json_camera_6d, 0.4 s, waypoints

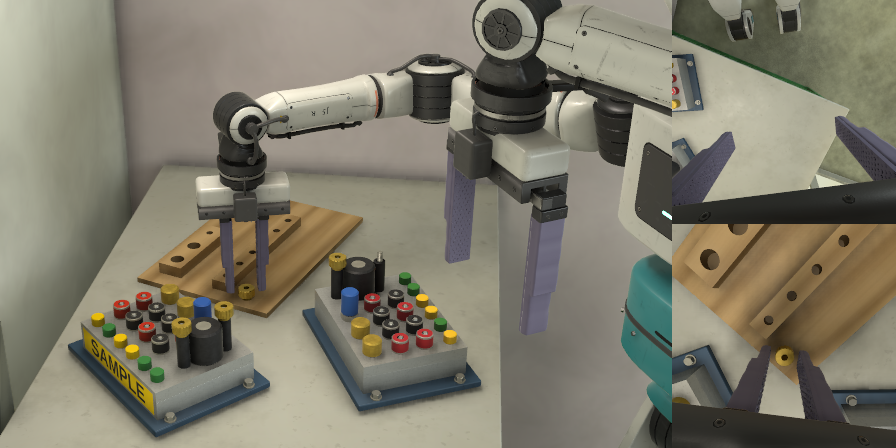R -133 84 1649, -1 88 47, 99 -7 15, 34. L 150 55 1062, -1 88 47, 40 44 -80, 128. Base. Camera 894, 1 -88 -47
{"right": {"position": [-0.133, 0.084, 1.649], "rotation": [-0.167, -0.464, 0.870, 0.986, -0.069, 0.153], "gripper": 0.034}, "left": {"position": [0.150, 0.055, 1.062], "rotation": [0.915, -0.182, 0.361, 0.404, 0.437, -0.804], "gripper": 0.128}, "base": [0.000, 0.000, 0.000]}

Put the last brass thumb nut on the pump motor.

{"right": {"position": [-0.133, 0.095, 1.654], "rotation": [-0.168, -0.464, 0.870, 0.986, -0.069, 0.153], "gripper": 0.013}, "left": {"position": [0.150, 0.056, 1.062], "rotation": [0.915, -0.182, 0.361, 0.404, 0.437, -0.804], "gripper": 0.128}, "base": [0.000, 0.000, 0.000]}
